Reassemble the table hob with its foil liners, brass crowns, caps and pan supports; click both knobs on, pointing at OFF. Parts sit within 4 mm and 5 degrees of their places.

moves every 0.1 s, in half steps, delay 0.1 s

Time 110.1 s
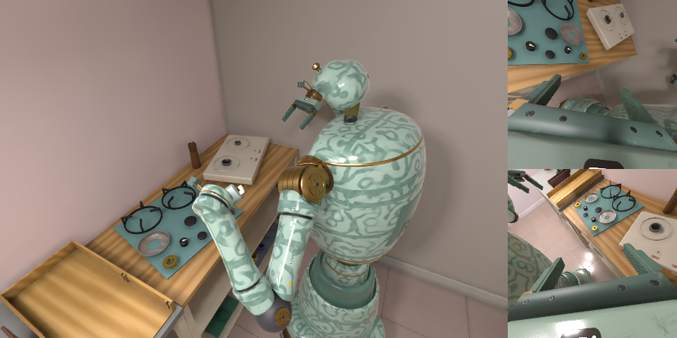C536 R533624507435561454447507584110e614645544 L471633399499568574582459539110e503654328

hold
B500500502
B501499507
B502499513
R500500500 B502499520
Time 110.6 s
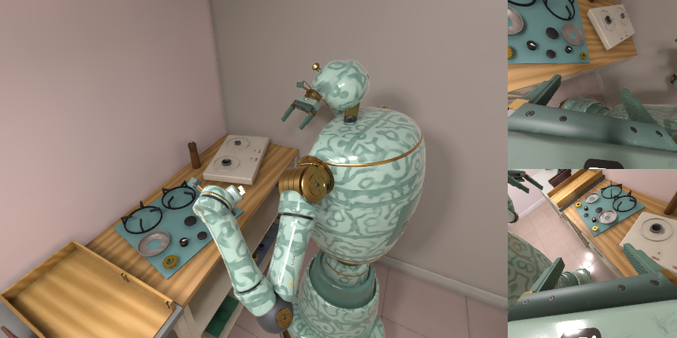C536 R532624507436561453446507584110e613645544 L471633398498568574582459540110e504654328

B503498527
B504497534
B504497539
B505496545
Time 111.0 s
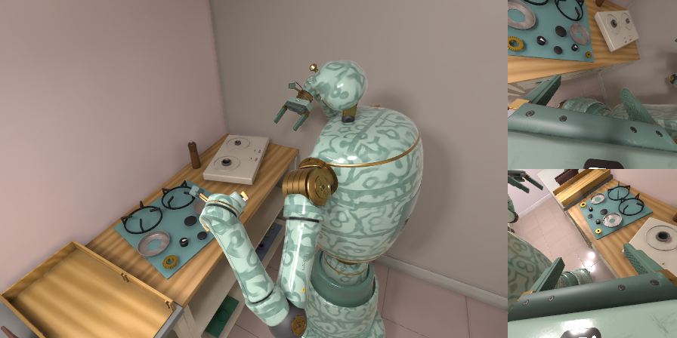C536 R523624504440561447438507578110e603645548 L473633390491568573578459548110e511654323

B506496551
B506496556
B506495561
B507495566
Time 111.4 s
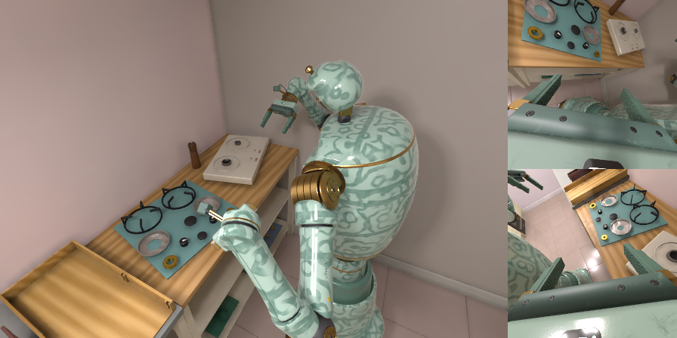C536 R510624496450561439427507567110e582645552 L478633375479568571569459559110e525654316

B508495570
B509494573
B509494576
B509494578
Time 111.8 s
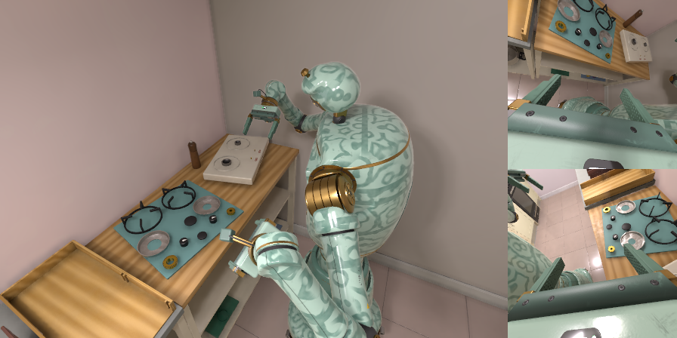C536 R493624482464561429414507550110e552645553 L489633358465568565554459573110e547654311

B509494580
B509494582
B509494583
B509494583
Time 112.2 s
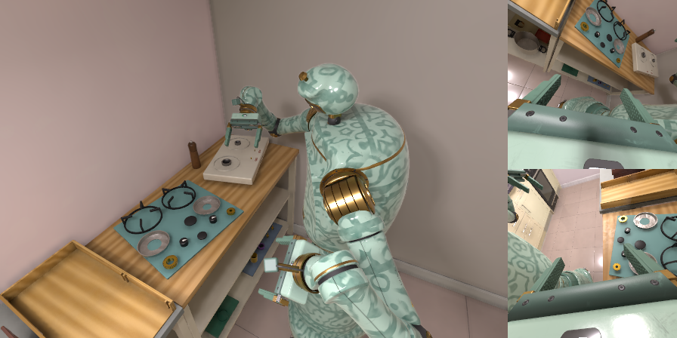C536 R479624463483561422404507527110e519645546 L505633341450568554535459584110e573654310

B509494584
B510493583
B510493581
B509494579
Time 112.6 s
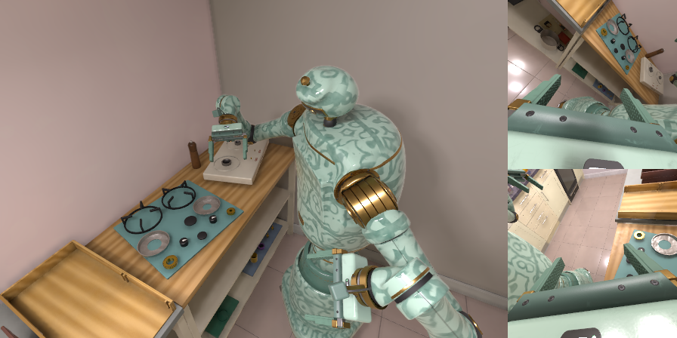C536 R469624440503561421400507502110e487645530 L526633329438568539512459590110e600654316

B508495577
B508495574
B508494571
B508494567
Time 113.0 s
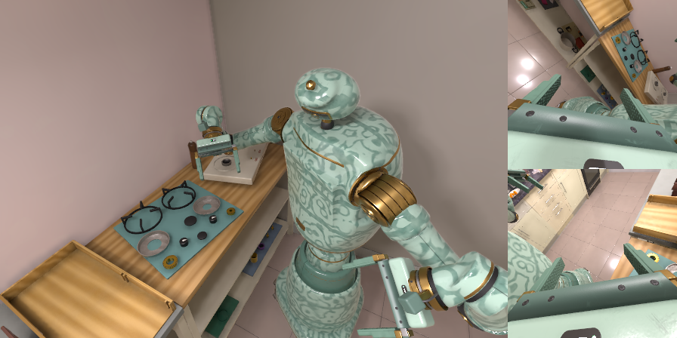C536 R466624417521561423403507479110e462645509 L547633322430568524491459591110e622654327

B507495563
B506496558
B506496553
L501498502 B506496547
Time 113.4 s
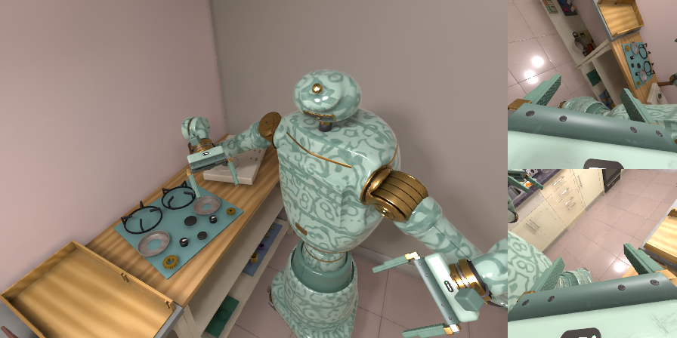C536 R467624399535561429408507461110e445645488 L564633321427568510474459587110e638654340

B505497542
B504497536
B503498529
B502498523
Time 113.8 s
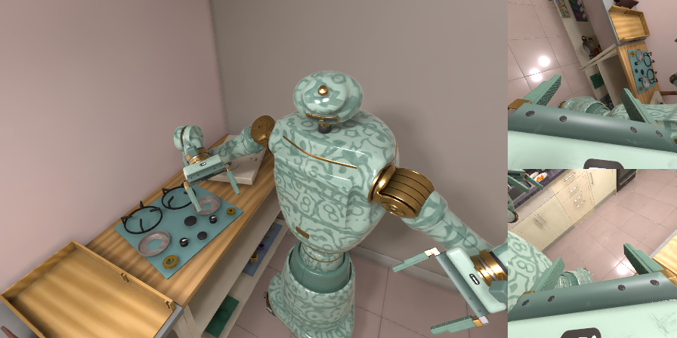C536 R470624387544561434414507450110e437645471 L576633322426568501464459583110e647654351

B501499516
B501499509
hold
hold
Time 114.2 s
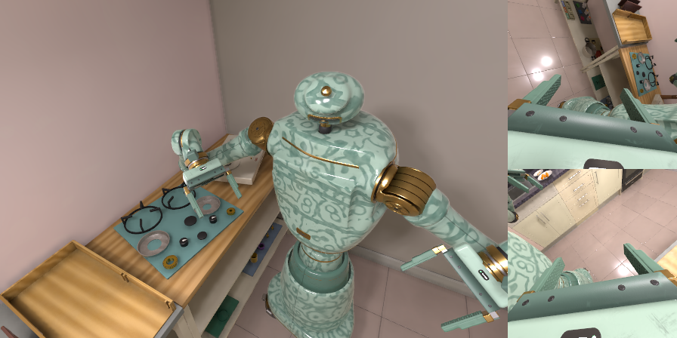C536 R471624384547561436416507446110e434645465 L580633323426568498460459582110e650654355

hold
hold
hold
R500498500 L500498500
R501490502e496478514 L501490502e507486505
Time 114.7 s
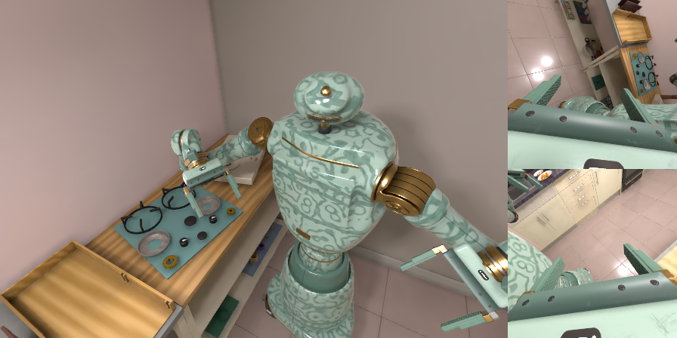C536 R471624384547561436416507446110e434645465 L580633323426568498460459582110e650654355

R503476503e495454528 L501478502e513468510
R503464503498500501500e497438531 L503464503e517454512
R501454502e499432527 L503454503498500501500e516446507
R501446502e498428520 L501446502e516442500
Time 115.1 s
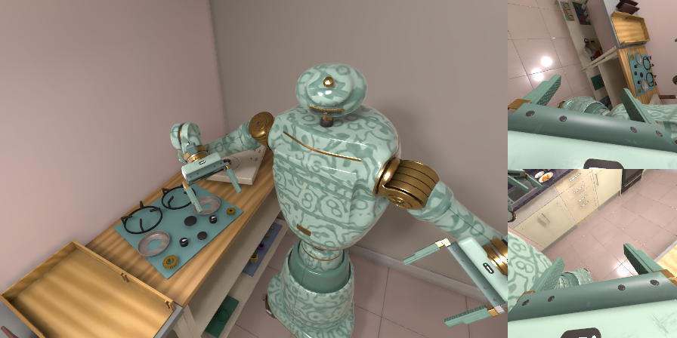C536 R471619384546561435416507446110e433636469 L580628323426568498460459582110e653647356

R500446500e498430517 L500446500e515442496
R500452500e501440514 L500454500e512448498
R498458501e505448512 L500460500e508454501
R500462500e505452512 L500462500e508456504
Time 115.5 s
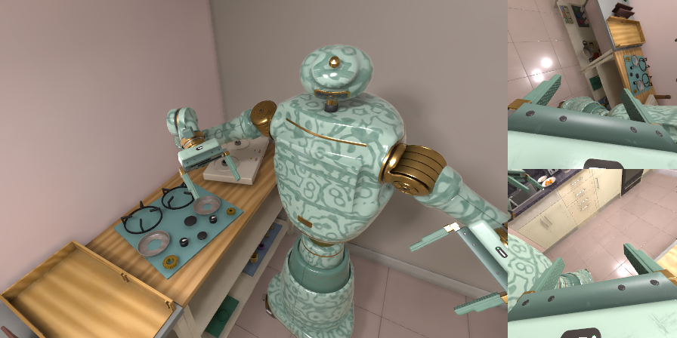C536 R471606384546561435416507446110e433621473 L580616323426567498460459582110e656635356

R500462500e505450512 L500462500e508456504
R501460502e505450512 L501460502e507454502
R500460500e503450510 L501460502e507454502
R500462500e505452509 L500462500e506456501
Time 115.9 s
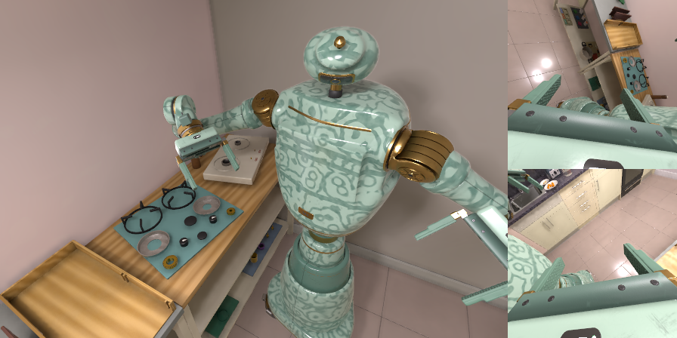C536 R471598384546560435416507446110e434610475 L580607323426567498460459582110e657625356

R500462500e505452509 L499460498e506456501
R500458500e504448507 L500456500e507452499
R498460501e502450509 L500460500e507454499
R498464501e502452509 L500464500e506458501
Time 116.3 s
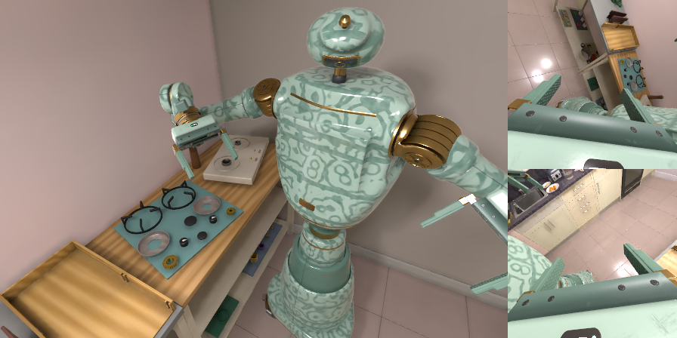C536 R471589384546561435416507446110e435599477 L580598323426567498460459582110e659615356

R499472498e503456510 L500472500502500499500e505462506
R499484498e505466512 L500484500e503472510
R500496500e501484507 Le504488507
R501500502502500499500
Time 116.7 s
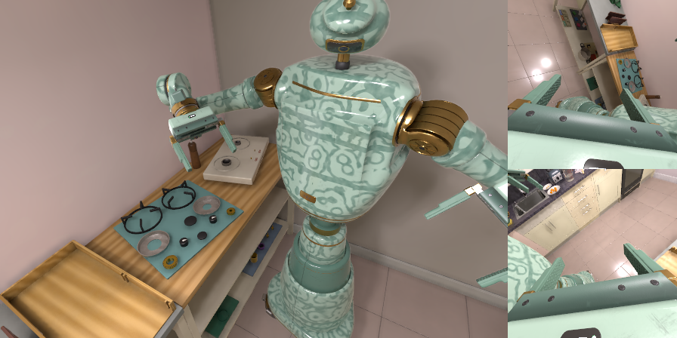C536 R471584384546561435416507446110e436590479 L580594322427568498460459582110e660607357

R500498500
hold
hold
hold
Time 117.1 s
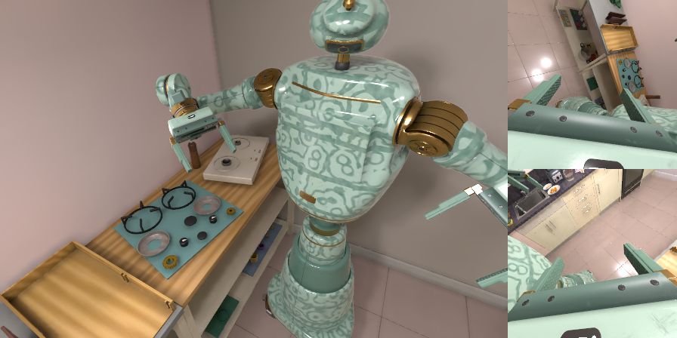C536 R471585384547561436416507446110e435589479 L580594322427568498460459582110e660606357

R503496497497500500500
R508494494493498498500
R514490489487494497500
R518486485483492496500e504512492
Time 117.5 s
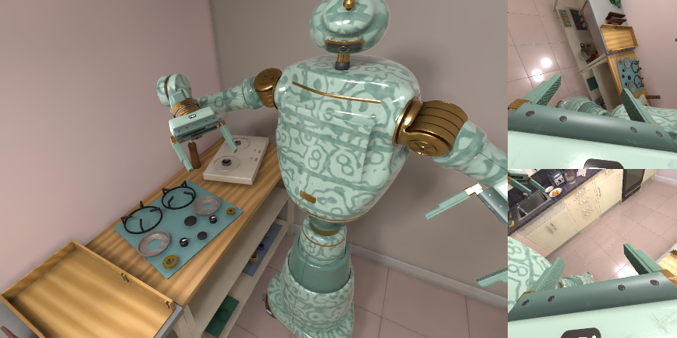C536 R472584383548558434417506445110e436590479 L580594322427568498460459582110e660606357

R522480479478492495500e504512492
R528474477474490493500e505518491
R531466474468490490500e507524489
R532460473463492487500e510528487
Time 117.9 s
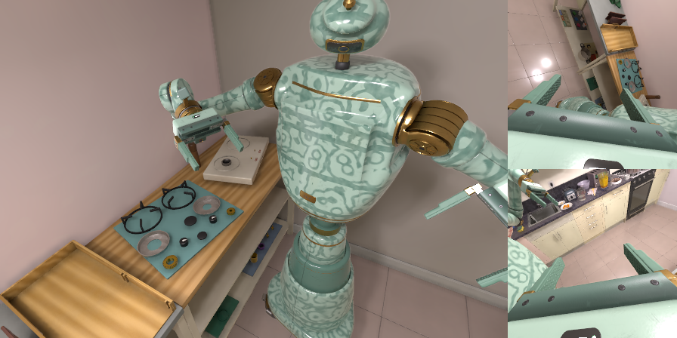C536 R477579378555543429421499438110e436593477 L580594323427568498460459582110e660606357

R531452474459492485500e511534485
R528444474455494483500e514538486
R521436478451500478500e517540486
R510430481450504474500e520544486
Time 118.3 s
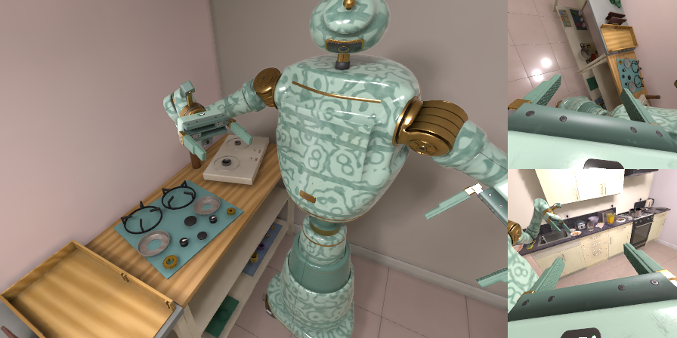C536 R484568372562512423423489437110e439600474 L580594322427568498460459582110e660606357

R499428486449510470500e524548485
R482426491448516468500e530550486
R465428498449524464500e534554488
R446434503451530460500e538554487
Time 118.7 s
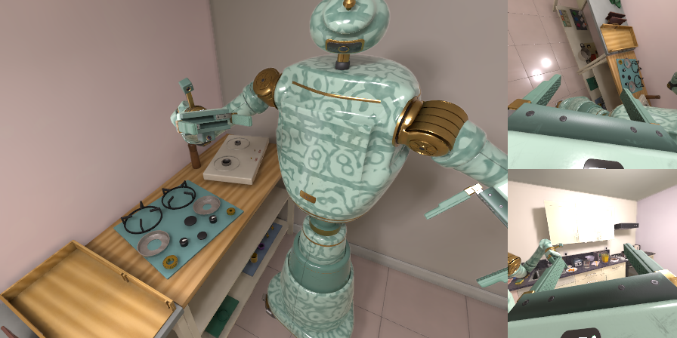C536 R482552369553469421415484450110e444610471 L580594322427568498460459582110e660606357

R425446507456538456500e542556488
R405464514463546453500e546556490
R390488521471550449500e550556492
R380514527479556447500e555556494
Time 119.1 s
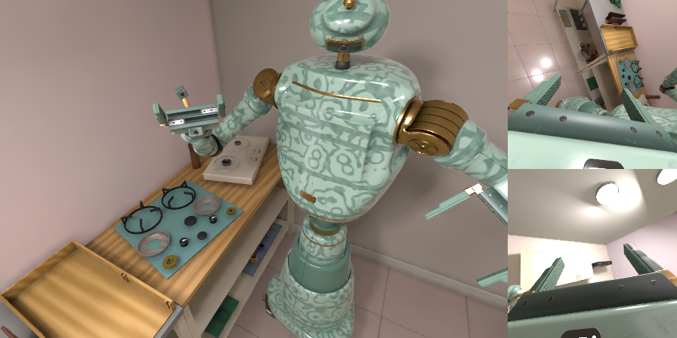C536 R465542371512434426402504480110e452621469 L580594322427568498460459582110e660606358

R373542532488560445500
R373570538497562443500
R381598544507562442500e566546498
R393622552518560441500e568544501
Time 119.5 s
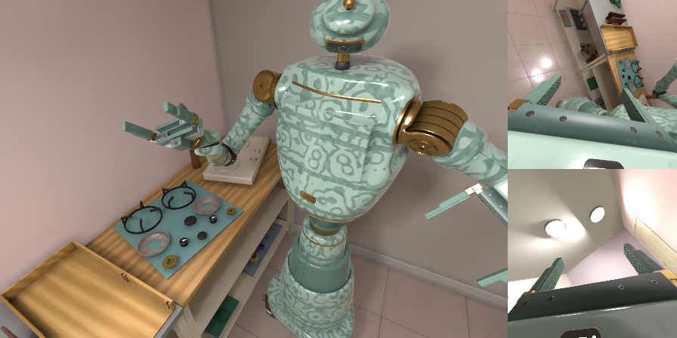C536 R437553378453437438412543522110e464632468 L580594322427568498460459582110e660606357

R406640559527558439500e568538501
R418654570531554438500e568534498
R431662580532548435500e566530495
R443668588529544429500e562524490
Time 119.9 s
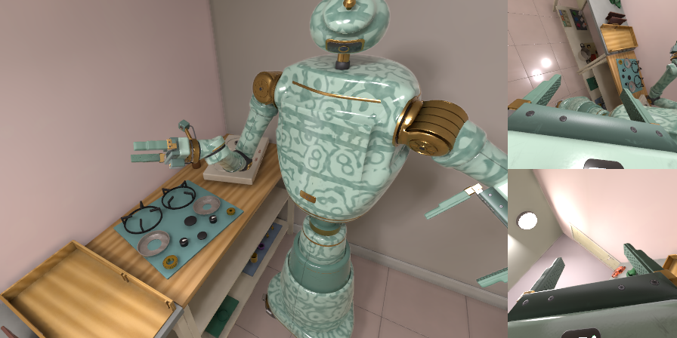C536 R418584392411479458455564562110e478640469 L580594323427568498460459582110e660606357

R460668596527542426500e557518487
R481662599525536427500e554514487
R504652598525532430500e551512484
R522638596525528433500e547510485
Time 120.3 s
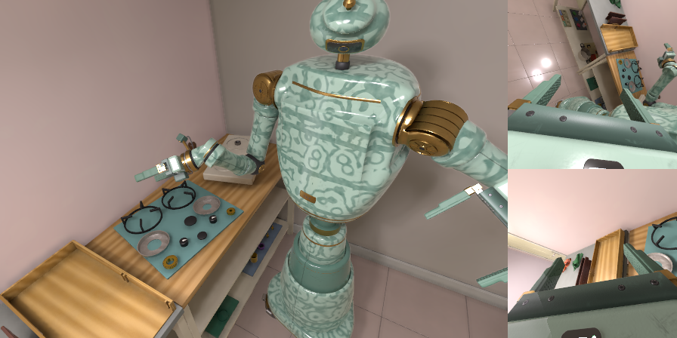C536 R411620413407534487510559580110e491645468 L580594322427568498460459582110e660606357

R534622591521522438500e543508486
R542604585521518444500e538506487
R548586577520514449500e534504488
R550570570518510456500e531502490
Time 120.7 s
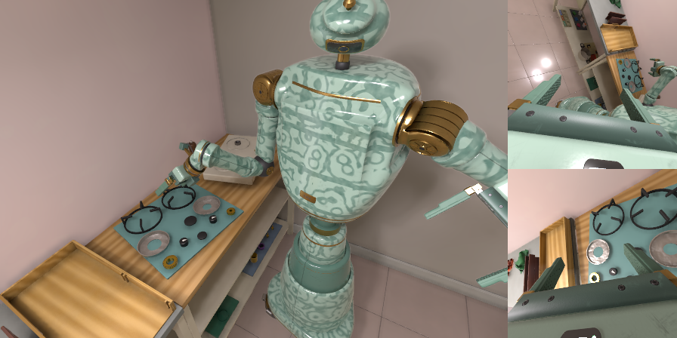C536 R418645432430571509543532584110e500647467 L580594323427568498460459582110e660606357

R548558564517508460500e528502490
R544548557515506464500e522502489
R538538546511504470500e519500492
R533528537509504477500e516500494
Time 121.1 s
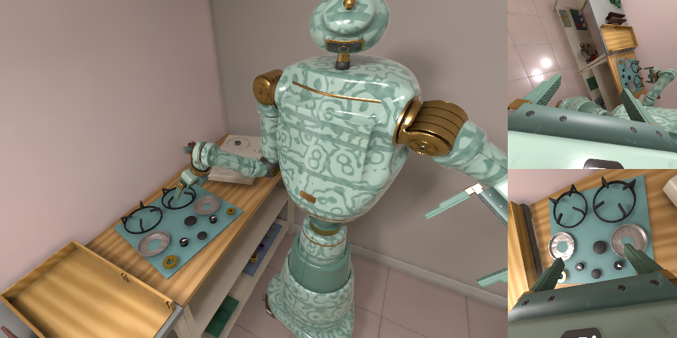C536 R429657446453586521553508584110e506647466 L580594323427568498460459582110e660606357

R527520530507502484500e513500494
R518514522505502488500e509502495
R510508512504500492500
R505504506502500496500
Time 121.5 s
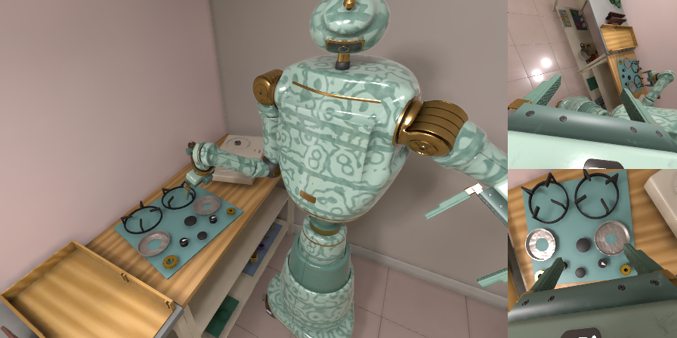C536 R434661451464590526555498584110e509647465 L580594323427568498460459582110e660606357

hold
hold
hold
R500498500500500500476
hold
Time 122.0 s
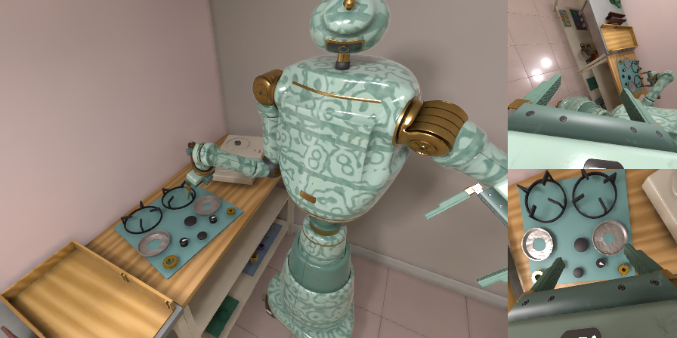C536 R434662452465590526555497584110e510647465 L580594323427568498460459582110e660606357

hold
R500500500
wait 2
R502508506499504498500
R506518513499508498500
